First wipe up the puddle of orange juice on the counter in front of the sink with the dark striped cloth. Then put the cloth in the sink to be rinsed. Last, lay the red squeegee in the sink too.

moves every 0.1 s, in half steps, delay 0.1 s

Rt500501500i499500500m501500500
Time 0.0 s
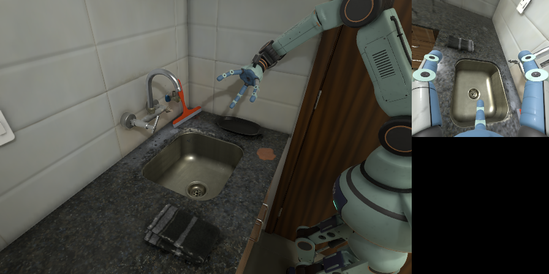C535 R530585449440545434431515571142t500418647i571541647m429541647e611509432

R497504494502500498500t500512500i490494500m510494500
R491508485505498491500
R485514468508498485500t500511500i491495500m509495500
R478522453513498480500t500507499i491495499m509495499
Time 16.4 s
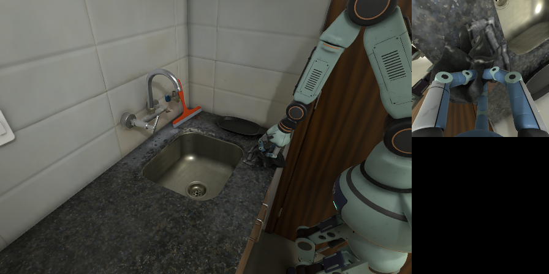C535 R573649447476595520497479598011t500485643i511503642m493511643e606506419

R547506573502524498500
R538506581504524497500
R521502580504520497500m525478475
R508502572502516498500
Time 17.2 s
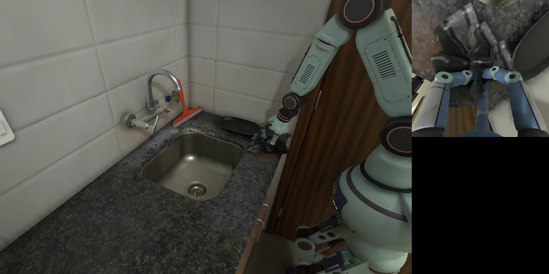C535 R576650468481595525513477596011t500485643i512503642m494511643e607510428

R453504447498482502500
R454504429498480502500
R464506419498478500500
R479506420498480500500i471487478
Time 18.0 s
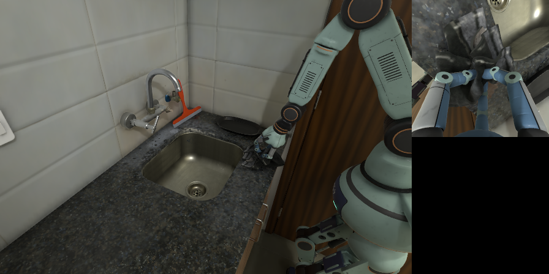C535 R568651444475595519493479597010t500485644i511503642m493511643e603508419

R550504530502514498500
R554504554502520498500
R549504573502524498500
R540504583502524498500
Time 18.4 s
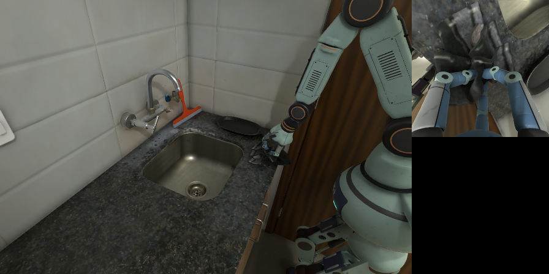C535 R578652454478595523506478597010t500485644i512503642m494511643e606508424

R524504581502520498500
R510504569502514498500
R490504550
R474504529
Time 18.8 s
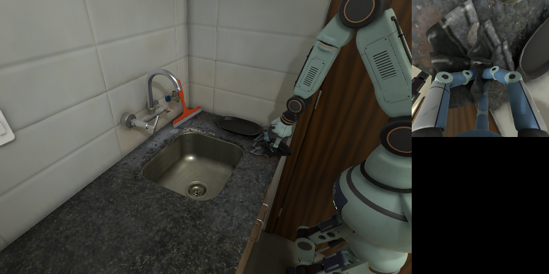C535 R580652468482595525515477596011t500485644i512503642m494512643e607510429

R462504500500494500500
R453504473500486500500
R451504447500482502500
R454504429498480502500
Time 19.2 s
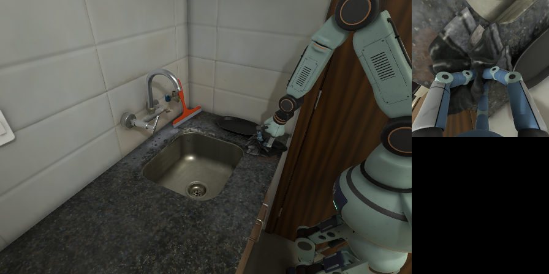C535 R570652463479595524507477597010t500486644i512503642m494512643e604510427

R464506419498478500500
R479506420498480500500
R495504432498484500500
R511504447498490500500
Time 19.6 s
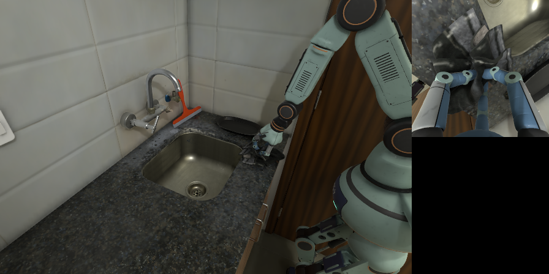C535 R565652448475595520494478597010t500485644i511504642m493511643e601509420

R528506473498498500500
R543506501498506500500
R552504530500514498500
R554504554502520498500
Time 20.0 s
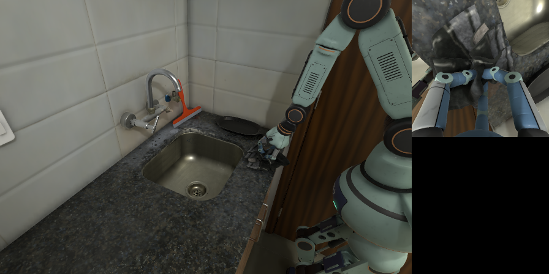C535 R573652447476595520498479598010t500485644i511503642m494511643e604508421

R549506573502524498500
R540506583501524496500
R523504579501520496500
R508504570502514498500
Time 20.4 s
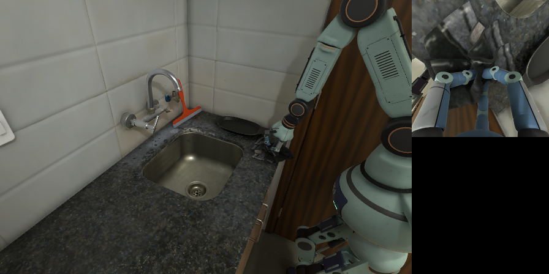C535 R581652463481595524513478597010t500485644i512503642m494512643e607509428

R490506550
R474506529502500500500
R462504500502494500500
R451504474500488500500
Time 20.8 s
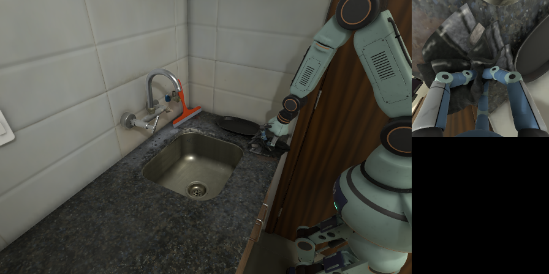C535 R576652468481595525513477596010t500486644i512503642m494512643e606511429

R451506447498482502500
R457506434498480502500
R474504454
R489506482500496500500
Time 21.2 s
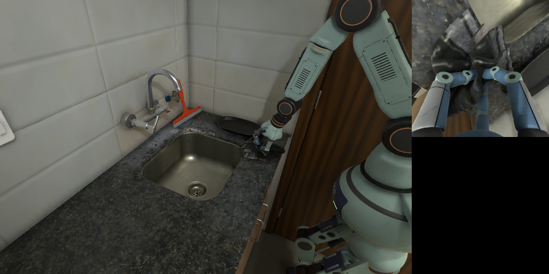C535 R567652458478595522502478597010t500486644i511503642m494512643e603511425

R497506496
hold
hold
hold
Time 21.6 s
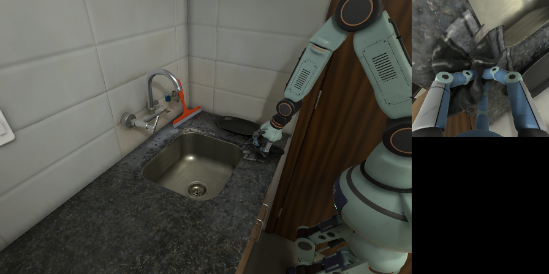C535 R567652458477595522502478597010t500486644i511503642m494512643e602510424

R494486501502494500500
R490468500504488501500
R482442499509482505500
R474422502513476508500
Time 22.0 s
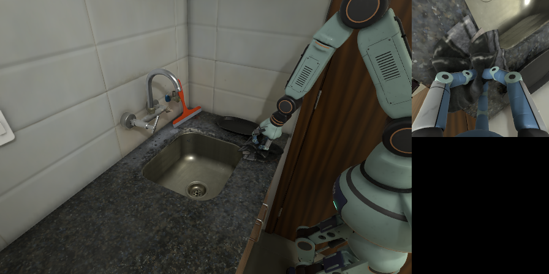C535 R564645458474594524494474596010t500485644i511503642m493511643e606506420

R462412504517472507500
R450416506517470505500m526478475
R435428511517468505500
R423442515517468503500t500525484
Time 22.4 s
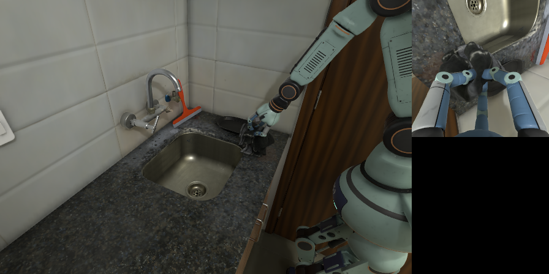C535 R553627459464589528475462589010t500485644i511504642m492511643e615499412

R412460517516468501500
R404478518514470502500i472486477
R398494519512474500500
R398504521510476500500
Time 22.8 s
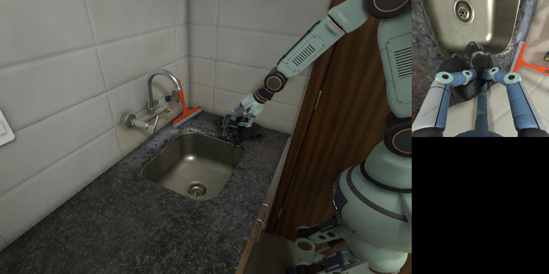C535 R533621464457586529457453577010t500485644i510504642m492510644e608503414

R398516521510474500500
R402526520512474498500m528479474
R408542519514474498500
R416558516514472498500
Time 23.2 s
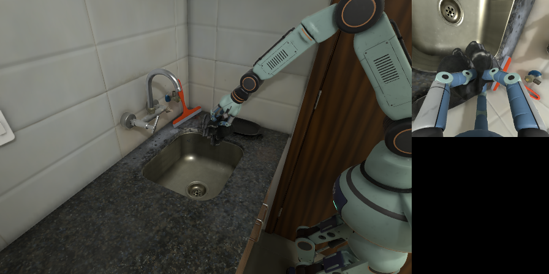C535 R511627468454584528442448563009t500485644i509505642m491509644e595514420

R432574515513472496500
R445588513515472493500
R461598511515474493500
R473604509513476492500
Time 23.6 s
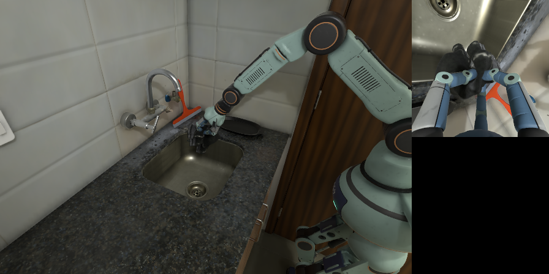C535 R499642471453584527430446547009t500485644i508505642m490509644e585526425

R483606507513476492500
R488606504513476494500
R492604503513476494500
R492598503511478494500
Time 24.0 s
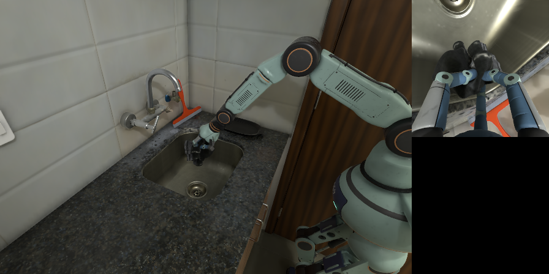C535 R495665473453584526420447528009t500485644i507505642m489508644e575543429

R492590503512482496500
R494582503510482496500
R494570503509486494500
R496562503507488495500
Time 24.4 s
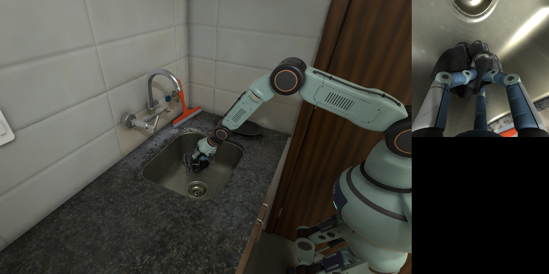C535 R494686473453584525415449511009t500485644i507506642m488508644e569563433

R498552500505490495500
R498540500506492497500
R498520500
R500506500
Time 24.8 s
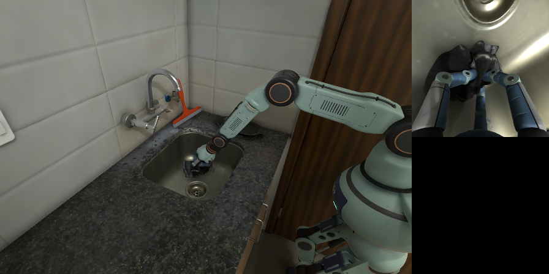C535 R493695474453585525413451505009t500485644i506506642m488507644e568571434

hold
hold
Rt500525485i476484479m531482474
Rt500513492i487491489m520488485
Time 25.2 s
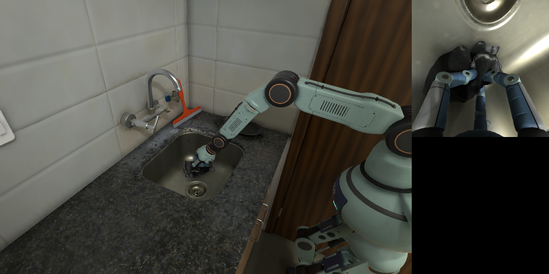C535 R493695474453585526413450505009t500485644i506506642m488508644e568571434

Rt500489501i512505502m495503499
Rt500472503i530515505m476513503
Rt500470502i534518504m472516502
Rt500473501i527515503m472515502
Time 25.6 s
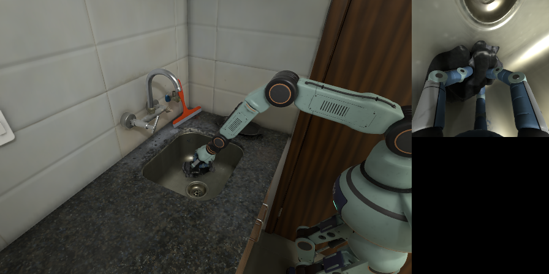C535 R493695474453585526413450505052t500463647i528516646m472517647e568571433

Rt500483499i512507500m487507500
Ri503502500m497501500
hold
Rt500498500
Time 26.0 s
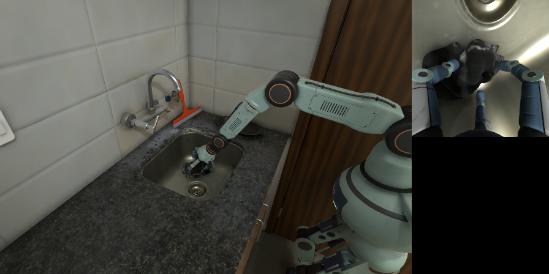C535 R493695474453585526413451505080t500448646i540523646m459523647e568571433

R500498500t500501501
R504484497502498500500t500502501
R508466497504494501500t500504501
R512448496507492503500t500504500
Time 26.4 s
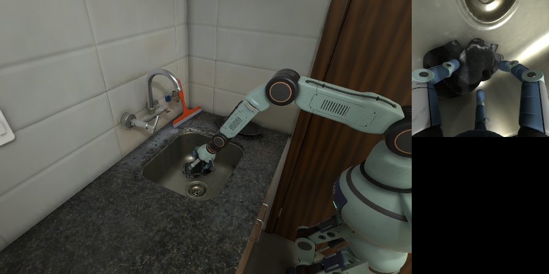C535 R494691473452584526413450502078t500450647i539523646m460523647e568567433

R516434497511490504500t500505500
R518418501517484505500
R521408505523480506500
R521404507526478508500
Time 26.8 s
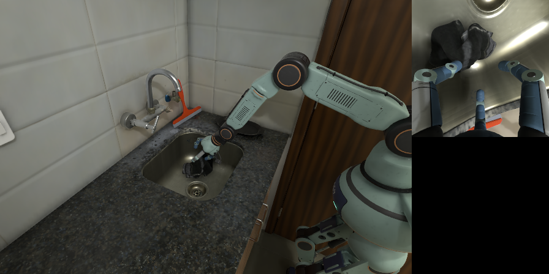C535 R498674473446578530416447486075t500454647i539523646m460523647e572551432

R520404509528478508500t500501500
R520406509530480507500
R518408511532482507500
R514414514532482507500
